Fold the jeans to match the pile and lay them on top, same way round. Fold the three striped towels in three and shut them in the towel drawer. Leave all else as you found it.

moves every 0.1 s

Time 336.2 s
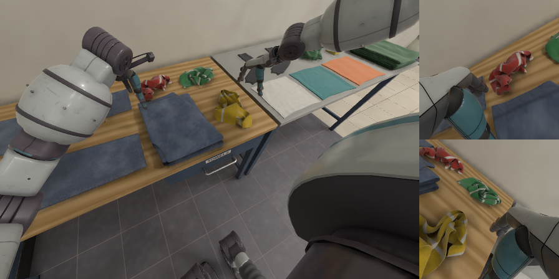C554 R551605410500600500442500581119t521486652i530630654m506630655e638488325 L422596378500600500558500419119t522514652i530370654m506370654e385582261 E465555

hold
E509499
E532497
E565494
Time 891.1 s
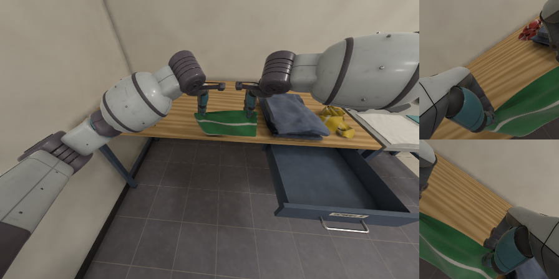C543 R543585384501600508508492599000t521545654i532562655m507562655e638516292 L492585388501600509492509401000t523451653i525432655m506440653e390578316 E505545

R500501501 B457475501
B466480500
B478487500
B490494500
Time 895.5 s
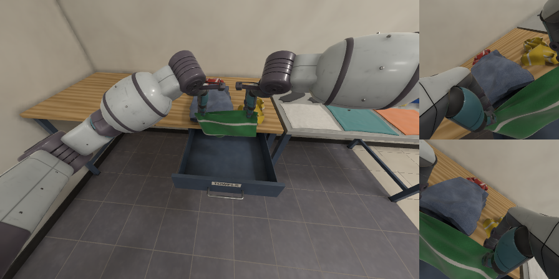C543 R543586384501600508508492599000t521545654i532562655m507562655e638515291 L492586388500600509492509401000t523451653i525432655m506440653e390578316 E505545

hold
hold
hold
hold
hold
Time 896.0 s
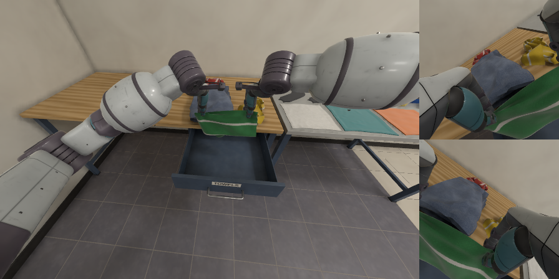C543 R543586384501600508508492599000t521545654i532562655m507562655e638515291 L492586388501600509492509401000t523451653i525432655m506440653e390578316 E505545

hold
R502504501 L502504501
R504508502 L505508503
R507514503499500500500 L508514504499500500500
R508517504 L509517505499501500500
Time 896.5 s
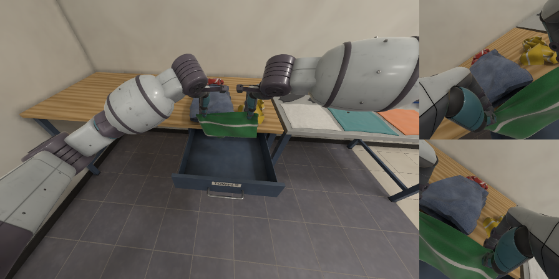C543 R545589384501600508508492599000t521545654i532562655m507562655e638517291 L494589389501600508492508401000t523451653i525432655m506440653e392580316 E505545

R507519503499501501500 L509519505
R506518502 L508518504499501500500
R506518502 L507518502
R506518502499501500500e501511500 L506518501e502504499
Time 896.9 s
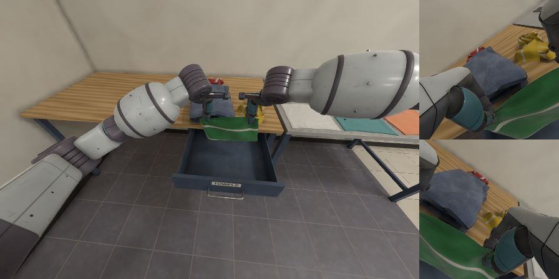C543 R547596385501600507509493599000t521545654i532562655m507562655e639520291 L497596390501600507491507401000t523451653i525432655m506441653e395583316 E505545

R504519501e501512501 L505519501499500500500e502506498
R503518501 L504518502e502508497
R502519500499500500500 L503519500499501500500
R501519499 L501519499499501500500
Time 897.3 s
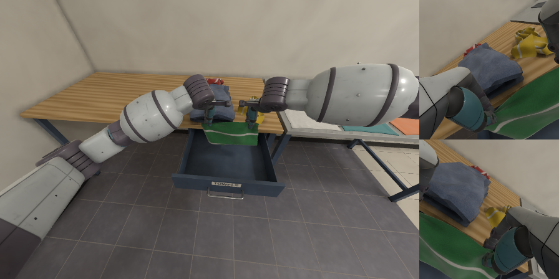C543 R549603386501600506509494599000t521545654i532562655m507562655e639524292 L499604391500600506491506401000t523451653i525432655m506441653e395586315 E505545

R499520497499500500500 L500520498498500500500
R499520496498500500500 L499521496498500500500
R499520495498500500500 L500521494498500500500
R500519493498500501500 L499519493498500500500
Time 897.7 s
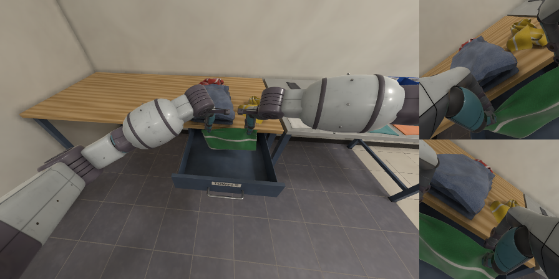C543 R549613384501600503509497600000t521545654i532562655m507562655e638527293 L499613389500600502490502401000t523451653i525432655m506441653e395590312 E505545

R500517492498500501500 L499516492498500500500
R499514491497500500500e499501501 L499514490498500500500e496503496
R498512489497500500500e498492502 L499511489498500500500
R498510487e498492501 L498510488497500500500
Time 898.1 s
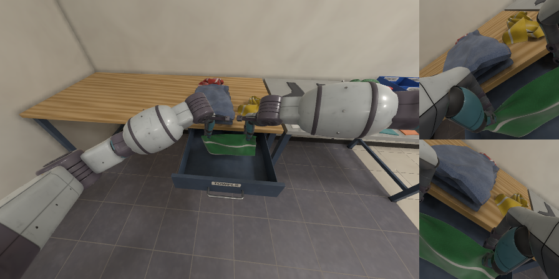C543 R548619380500600499509501600000t521545654i532562655m507562655e638527293 L499619385500600500490500400000t523451653i525432655m506441653e394592310 E505545

R499509484498500500500e503498497 L498510485497500501500
R499507483497500500500e503501497 L498507482497500501500
R499509480496501500500e503504497 L498510479
R497506481 L498506481498500500500
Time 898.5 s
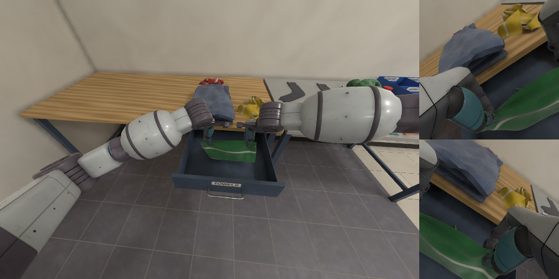C543 R548623373500600495510505599000t521545654i532562655m507562655e639528292 L498623377499600496490496401000t523451653i525432655m506441653e391594308 E505545

R497507480498500500500 L498507480497500500500
R498508480497500500500 L498508480497500500500
R499508481497500501500 L498508481497500500500
R498509481497500501500 L498509482497500501500
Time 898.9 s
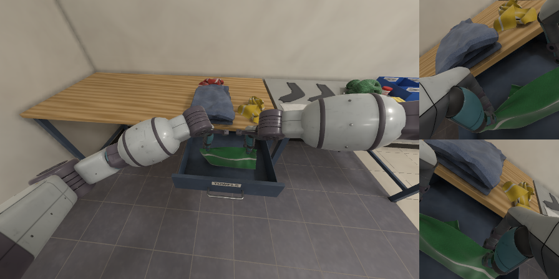C543 R547626365500600493510507599000t521545654i532562655m507562655e641529291 L497626370500600493490493401000t523451653i525432655m506441653e389597305 E505545

R498510483497500500500 L499509483
R498510483 L499509483498500500500
R498510483498500500500e501500499 L498509483497500500500
R498509483498500500500e499493501 L498510483
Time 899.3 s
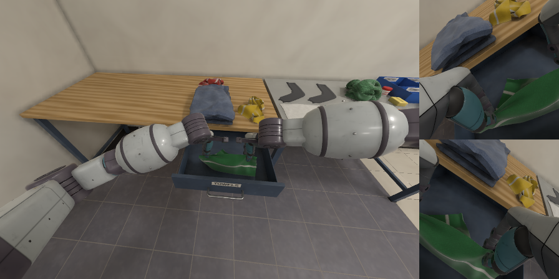C543 R546630357499599490510510599000t521545654i532562655m507562655e641530290 L497630362499599490490490401000t523451653i525432655m506441653e388599302 E505545

R498509484498500500500e498493502 L498510484498500501500
R499510484498500500500 L498510484498500500500
R499508487498500500500 L499508487498500500500
R499506490 L499506490
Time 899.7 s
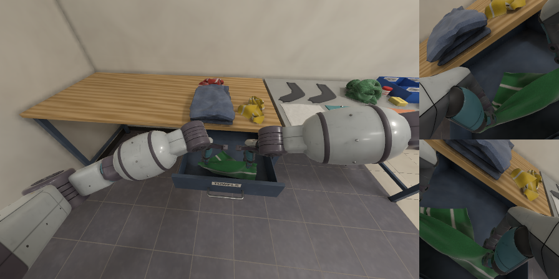C543 R545635350499599487510513599000t521545654i532562655m507562655e641529290 L496635355499599487490487401000t523451653i525432655m506441653e386601299 E505545

R499503495499500500500 L500503495
hold
L500500500
hold
hold
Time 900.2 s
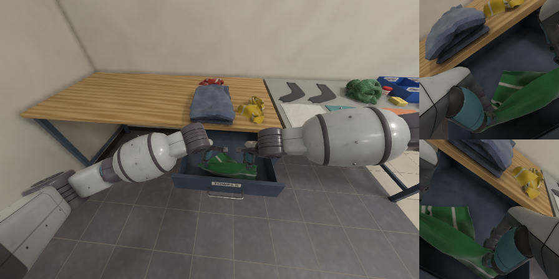C543 R545635349499599486510514599000t521545654i532562655m507562655e641529290 L496635353499599486490486401000t523451653i525432655m506441653e386602298 E505545

hold
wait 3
R500499501 L500499501e499497503
R500496502 L499496502e499495504
R500492504501500500500 L499492504501500500500
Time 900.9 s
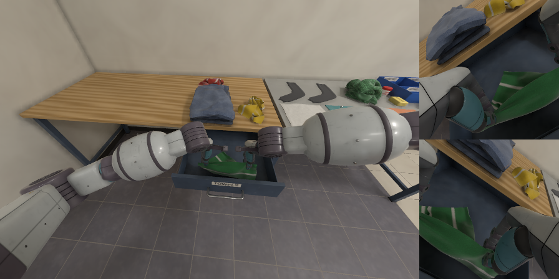C543 R545634349499599486510514599000t521545654i532562655m507562655e641529290 L495634354499599486490486401000t523451653i525432655m506441653e385601299 E505545

R498487507502500500500 L498488507
R496485509502500500500 L497485509502500500500
R495484510502500500500 L495483510
R494485510502500500500 L494484510502500500500
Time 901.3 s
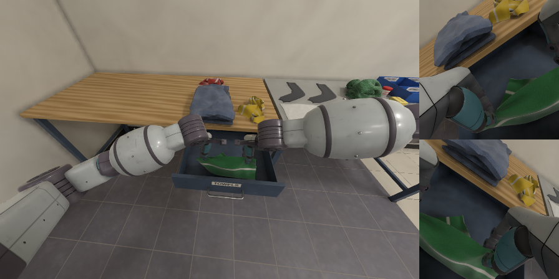C543 R543628353499599489510511599000t521545654i532562655m507562655e640525290 L494628358499599489490489401000t523451653i525432655m506441653e385598301 E505545

R493485510502500500500 L493485510502500500500
R492486510502499500500 L492487509502500500500
R492488509502499500500 L491488509502500500500
R491489509502500500500 L491488509502500500500
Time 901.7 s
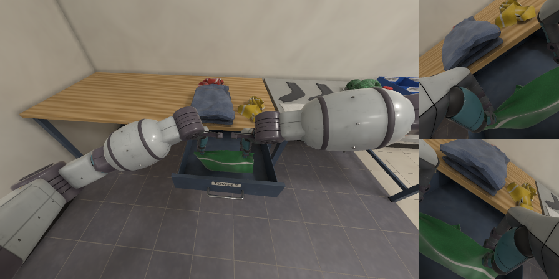C543 R540622357499600492509508599000t521545654i532562655m507562655e638522292 L490622362499600492490492401000t523451653i525432655m506441653e383595301 E505545

R490490509 L490489510
R488490510502500500500 L488491510501500499500e490490499
R485491510 L485492510502500499500
R482491510501500499500e486498514 L482491510
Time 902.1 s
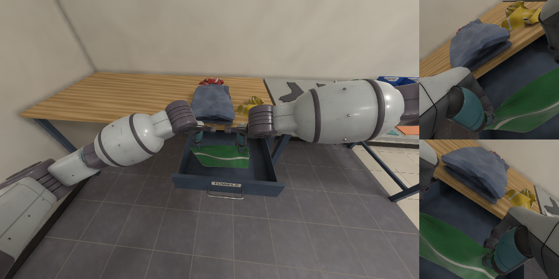C543 R535618361499600494509506599000t521545654i532562655m507562655e634520296 L485618366499600494490494401000t523451653i525432655m506441653e379591301 E505545

R480492509501500499500 L481492509501500500500
R481494508502500500500 L482493509501500500500
R485495506 L485495506502500500500
R491498503501500500500 L490498503
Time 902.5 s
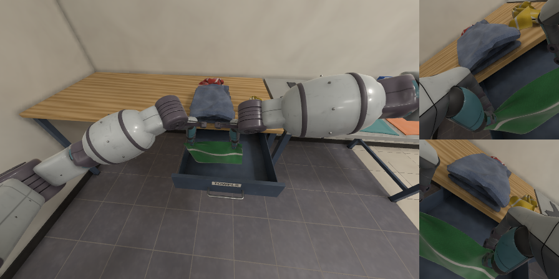C543 R528616364499600496509504599000t521545654i532562655m507562655e628519301 L478615369499600496490496401000t523451653i525432655m506441653e374589298 E505545

R495502499 L494503498500500500500
R498508495499500500500 L498508495499500500500
R500513491 L500513491499500500500
R500517489499500500500 L500517488498500500500
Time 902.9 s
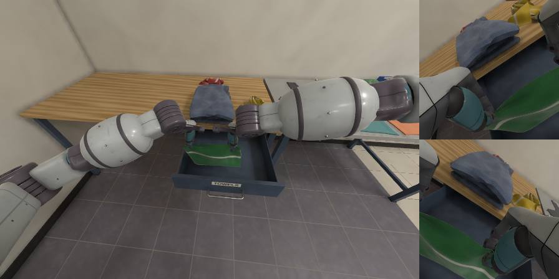C543 R527619362499600495509505599000t521545654i532562655m507562655e627520303 L477619367500600495490495401000t523451653i525432655m506441653e372590296 E505545

R501518487499500500500 L500518487
R501518486498500500500 L501518487499500500500e497504493
R502516486 L502516487498500501500
R503514488498500501500e504512497 L503514487
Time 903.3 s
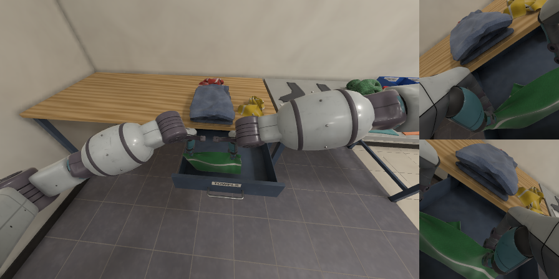C543 R527627356499600493509507599000t521545654i532562655m507562655e627524303 L477627361499600492490492401000t523451653i525432655m506441653e371592293 E505545

R504513488 L504513487498500500500
R505513488498500500500 L505512488
R507512487 L507512488499500500500
R508511488499500500500 L507511488499500500500
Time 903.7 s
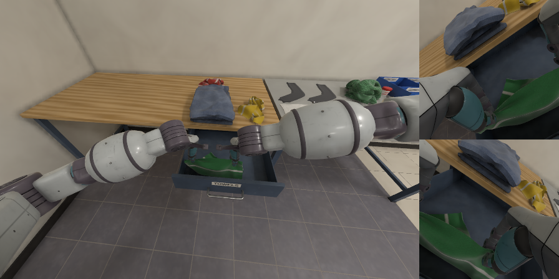C543 R529632352499600491509509599000t521545654i532562655m507562655e630529301 L479632357499600491490491401000t523451653i525432655m506441653e372595291 E505545

R507509490 L507509489498500500500
R505506492499500500500 L506506492
R502503496499500500500
hold
